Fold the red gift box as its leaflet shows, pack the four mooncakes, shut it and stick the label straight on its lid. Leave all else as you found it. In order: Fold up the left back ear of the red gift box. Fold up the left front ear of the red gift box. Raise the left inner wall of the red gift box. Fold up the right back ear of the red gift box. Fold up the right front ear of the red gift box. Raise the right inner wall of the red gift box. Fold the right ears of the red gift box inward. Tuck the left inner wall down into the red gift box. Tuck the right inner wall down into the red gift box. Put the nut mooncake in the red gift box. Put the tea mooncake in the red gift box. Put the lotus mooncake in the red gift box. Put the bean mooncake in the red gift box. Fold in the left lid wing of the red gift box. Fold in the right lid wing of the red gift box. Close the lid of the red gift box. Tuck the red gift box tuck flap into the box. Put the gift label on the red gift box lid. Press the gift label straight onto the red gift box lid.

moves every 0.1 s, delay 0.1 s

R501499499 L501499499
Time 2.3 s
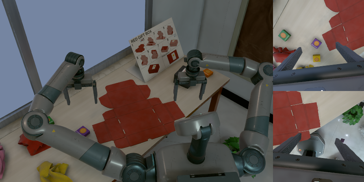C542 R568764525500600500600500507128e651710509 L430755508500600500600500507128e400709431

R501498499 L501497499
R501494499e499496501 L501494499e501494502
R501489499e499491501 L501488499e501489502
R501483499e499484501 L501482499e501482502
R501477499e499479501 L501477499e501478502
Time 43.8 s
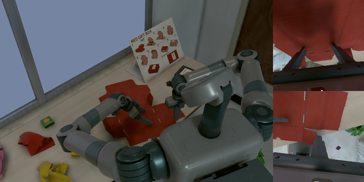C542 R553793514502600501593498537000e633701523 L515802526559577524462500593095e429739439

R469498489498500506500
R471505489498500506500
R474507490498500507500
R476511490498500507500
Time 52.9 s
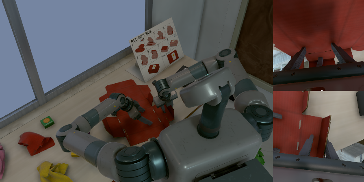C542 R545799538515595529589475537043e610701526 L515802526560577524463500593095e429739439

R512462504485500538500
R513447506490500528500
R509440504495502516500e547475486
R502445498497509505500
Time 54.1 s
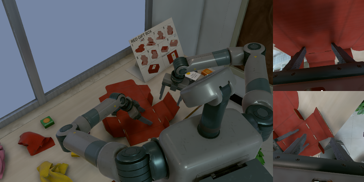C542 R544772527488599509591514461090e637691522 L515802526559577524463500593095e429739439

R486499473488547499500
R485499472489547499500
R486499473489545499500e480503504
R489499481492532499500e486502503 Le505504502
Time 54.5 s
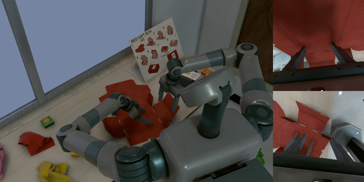C542 R539772518492600501557505418090e629692524 L515802526559577524463500593095e429739439

hold
R498499497498506500500
hold
hold
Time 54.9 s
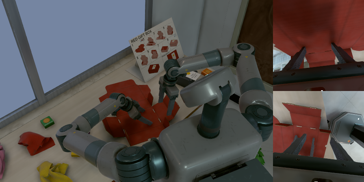C542 R537771514493600497538500407090e626693525 L515802526559577524463500593095e429738439

hold
R506513488
R511526477
R512541475
R508549482
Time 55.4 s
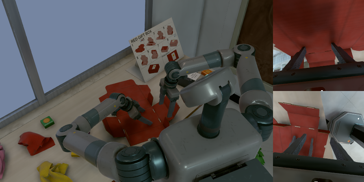C542 R538775511492600497538500407090e627695525 L515802526559577524463500593095e429738439

R504554491
R501554497e497531497
R500542501
R500527503
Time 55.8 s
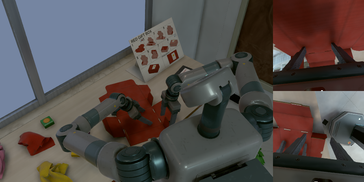C542 R540792507492600497538500407090e627706524 L515802526559577524463500593095e428738439

R499510505
R498499507
R497489509
R496483511
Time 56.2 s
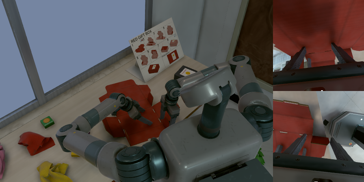C542 R540798508492600497538500407090e626709523 L515802526559577524463500593095e428739439

R495478514
R493476518
R491476523
R489478527
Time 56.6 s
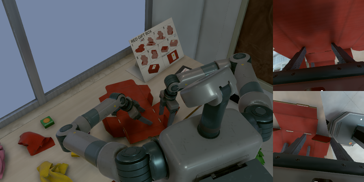C542 R538792512493600496538499407091e625705524 L515802526559577524463500593095e429739439

R488483531
R487488533
R487494535e488495502
R487500535e486497502
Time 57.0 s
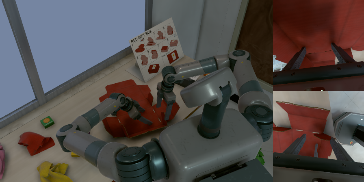C542 R535786521493600496538499407091e623702525 L515802526559577524463500593095e429739439

R487506535
R488511533
R491510524
R496504513501500501538
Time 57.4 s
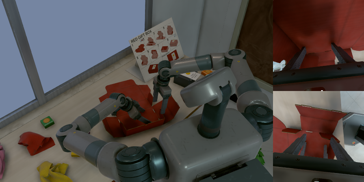C542 R530787532493600496538499407090e617701525 L515802526559577524463500593095e429738439

R498485505500500500500
R499470504498500499500
R491472523495501498500
R485480535491500496500
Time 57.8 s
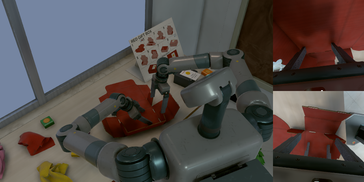C542 R529784535493600495538498407128e616700525 L515802526559577524462500593095e429738439

R482495542488500496500
R482506542489500496500
R486521533491500497500
R493540519495500498500
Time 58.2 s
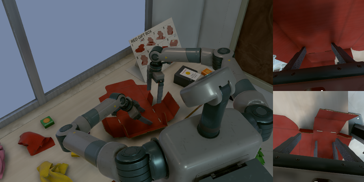C542 R523780548498598482537484409128e602700525 L515802526559577524462500593095e428738439

R499548506
R502540500
R503523496
R503507494
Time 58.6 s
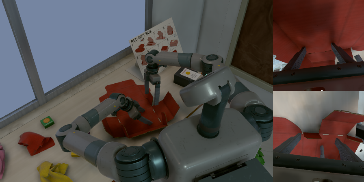C542 R521793552500597477537479409128e592708523 L515802526559577524462500593095e428738439

R504496491
R504487490
R505480488
R507477484
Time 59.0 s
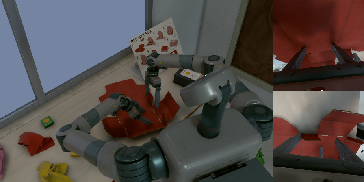C542 R522793550499598478537480409128e595708524 L515802526559577524462500593095e428738439

R509476480
R511477475
R512480471
R513486467e520491502
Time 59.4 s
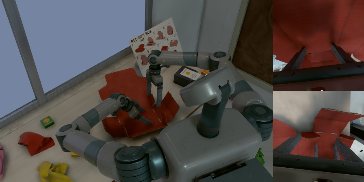C542 R524786545499598479537481409128e602704525 L515802526559577524462500593095e428738439

R514492465e520494501
R515497465e520497500
R514502466e516499500
R513506469e515504499
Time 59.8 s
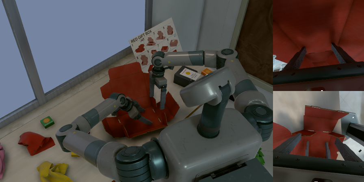C542 R528782534499598480537481409128e610700526 L515802526559577524462500593095e428738439

R511508475e510506499
R507506484
hold
hold
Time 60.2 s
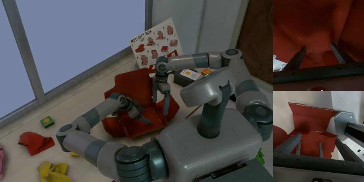C542 R532784526499598479537481409128e615701525 L515802526559577524462500593095e428738439

hold
R502506499504500502500
R502510498509499504500
R502510498509499504500
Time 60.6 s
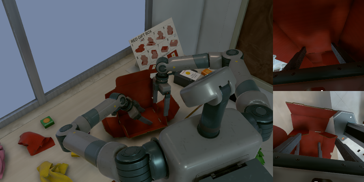C542 R532784525499598480537482409128e616701525 L515802526559577524462500593095e428738439

R501506499505499502500
R499502504503500501500
R497499509502500501500
R496498513503500501500
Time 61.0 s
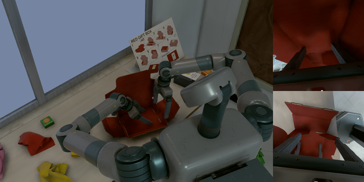C542 R533786525495599489538492408128e619701525 L515802526559577524462500593095e429738439

R495499515503500501500
R495500516503500501500
R495501515503500501500
R496503511
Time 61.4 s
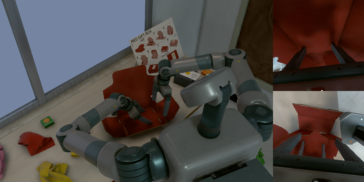C542 R531785529493600493538496408128e618701525 L515802526559577524462500593095e429738439

R498504505501500500500
R499506500500500500500
R499507498500500500484
R498509497500501500500
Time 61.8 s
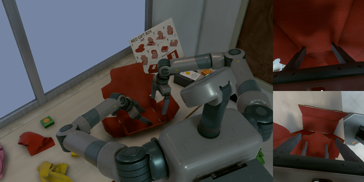C542 R530785532493600496538499408128e617700525 L515802526559577524462500593095e429738439

R497511497500501500470
R498514498
R499515499500501501483
hold
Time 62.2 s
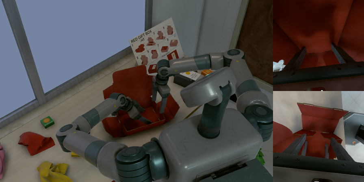C542 R529785531493600496538499407093e616701525 L515802526559577524462500593095e429738439

hold
hold
hold
hold
L499491497
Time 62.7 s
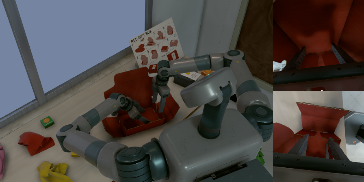C542 R529786531492600496537499407075e617702525 L515802526559577524462500593095e429739439

L495469495
L482451491
L469442488
R502512499500500499500 L460446483
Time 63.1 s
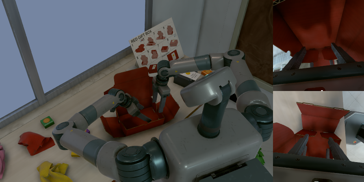C542 R529786531491600496537499407075e617702525 L512793524558578524462500593096e425734439

L456448482
L454452482501502501500
L453458481502506502460
L452473480507516506460
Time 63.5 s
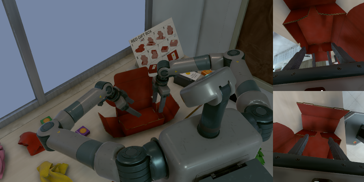C542 R529786531492600496537499407075e617702525 L497775518558578524463499593096e414724431

L451487479511527510460
L450499479515536513473
L449504479517539515500
L448506479518540515500
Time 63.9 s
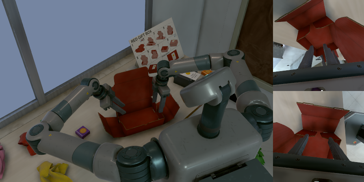C542 R529786531492600496537499407075e617702525 L480771511555582518494483598036e407718423

L447507478518540515500
L447508479517540516500e488489482
L447508480517540516500
L447507480517540516500
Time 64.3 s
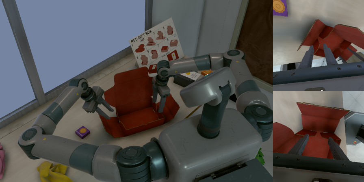C542 R529786531492600496537500407075e617702525 L462773503546588512541467585036e403716416

L448508481518539515500
L452513483518537514500
L462521486518532511500
L482536494516521505500
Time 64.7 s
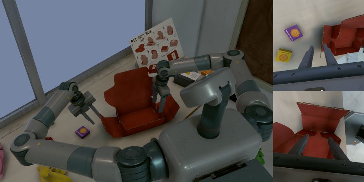C542 R529786531492600496537500407075e617702525 L445777497536592513578463550036e399713408

L503546502514510499500
L524536509511502494500
L536516514510498493504
L540497515511496490500
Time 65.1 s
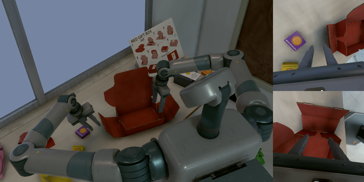C542 R529786531492600496537499407075e617702525 L446789497539589522583455533036e398720401

L538490515513495487518e501512488
L538495514516493484500e501516482
L540502515517492483508
L538508514516492484500
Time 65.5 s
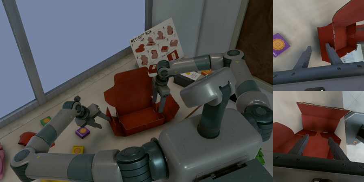C542 R529786531492600496537500407075e617702525 L459788502549578538574439530061e399724397

L533509513513494486500
L527504511507497492500
L525499509501500499500
L524493509494503506500
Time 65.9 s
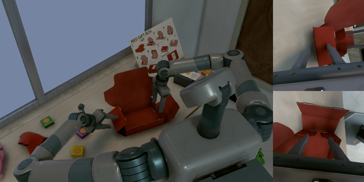C542 R529786531492600496537500407075e617702525 L469790507556564552562426525062e401732393

L524492509490505511497
L524492509487506513500
L522493509487506514495
L520496508487506514500
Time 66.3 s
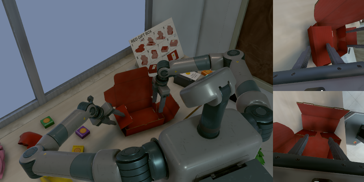C542 R529786531492600496537500407075e617702525 L477787510551575541571436529054e403730404

R502512499500500500487 L517499507488505512500
L512500505491503509500
hold
hold
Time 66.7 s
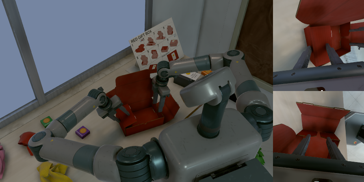C542 R529787531492600497537500407061e617702525 L482787512543586528580450532055e408726420

R501509498499500499489
hold
hold
hold
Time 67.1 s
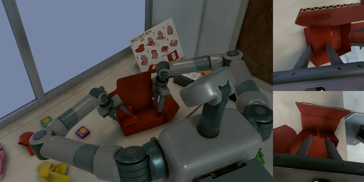C542 R529788531493600496537499407049e617703525 L482787512542586527581451533055e409726421

hold
hold
L501501500
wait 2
L502504501492502507500
L502508500485504515500
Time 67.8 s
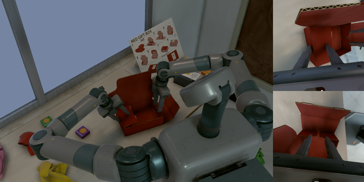C542 R529788531493600496537499407049e616702525 L482787512542587527581451533055e409726421

L501512500482503522500
L500516500484501526495
L498520499487500528500
L496523498489500527494
